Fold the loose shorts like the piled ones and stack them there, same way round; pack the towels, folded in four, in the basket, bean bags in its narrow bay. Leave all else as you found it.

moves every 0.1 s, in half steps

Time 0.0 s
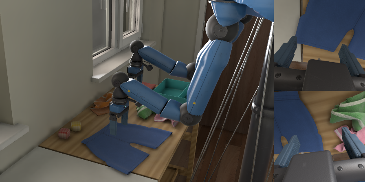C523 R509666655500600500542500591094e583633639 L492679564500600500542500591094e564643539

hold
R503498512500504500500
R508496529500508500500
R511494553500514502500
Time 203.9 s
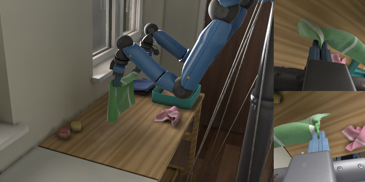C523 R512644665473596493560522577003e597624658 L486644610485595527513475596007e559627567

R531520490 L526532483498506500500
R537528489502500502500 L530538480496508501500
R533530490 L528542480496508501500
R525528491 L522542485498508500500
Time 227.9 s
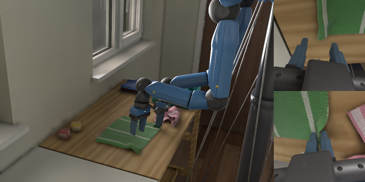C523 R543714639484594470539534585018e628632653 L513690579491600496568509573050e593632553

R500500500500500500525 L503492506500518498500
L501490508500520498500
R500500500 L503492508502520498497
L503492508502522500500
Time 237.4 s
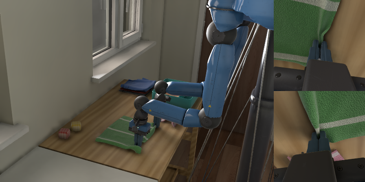C523 R541716642496600502411496545005e622654651 L515716591496600501589504454006e588655555

R493508505 L491506505500500500500
hold
R500508502
R500506502500500500490 L496504501
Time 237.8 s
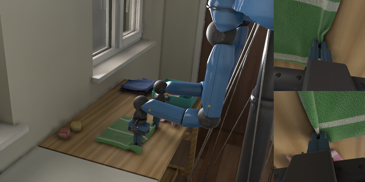C523 R540715643496600502411495545004e621654651 L514716591496600502589504454006e588655555

hold
hold
hold
R500498500500500498500 L496496501
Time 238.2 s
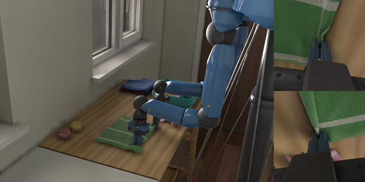C523 R540715643496600502411495545004e621654651 L514716591497600502589504454006e588655555

R500490500 L496484501
R496478502498500498500 L494470503500498500500
R492466503 L492462503
R491464505 L492462503
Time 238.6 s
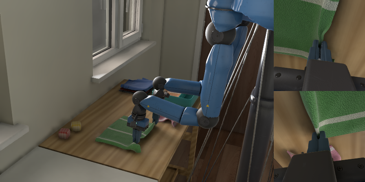C523 R539710643497600501411497545004e620654651 L512710592496600502589504455006e587655556

R491466505 L491464505
R487468508 L487466508500500502500
R483470510502500502500 L483468508
R479472511 L481472508502498502500
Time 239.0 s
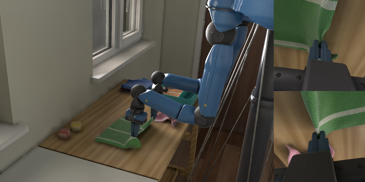C523 R536703645496600502411496545004e618653651 L509702593495600502589505455006e584654557

R477472511502500502500 L477474511502498504500
R477474511501500504500 L477474511
R475474511 L477474511500500502500
R475474513502500502500 L477474511
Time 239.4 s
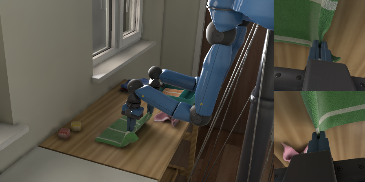C523 R531698647494600502411494545004e613652651 L505697595494600503589507456006e579654559

R473476513 L475474511500498502500
R473478513500500502500 L473476513
R471480514500500502500 L473480513502498502500
R471486514 L471486514
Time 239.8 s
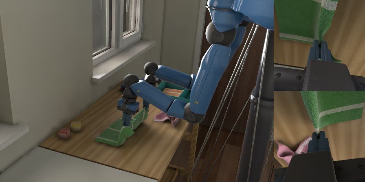C523 R525693650493600503411493545004e607650651 L499692598493600504590508457006e573653562

R472492516 L471492514
R470496516 L471496514
R470498516 L470496514500498500500
R470498516500500500500 L470498514
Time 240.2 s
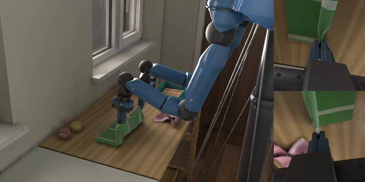C523 R517692654493600503411493545004e601648652 L492691602493600504590508458006e567652565

R470498516 L471498514500498500500
R470500514500500498500 L471500514498498498500
R471502514 L471502514
R472508516500500498500 L471508514500498498500
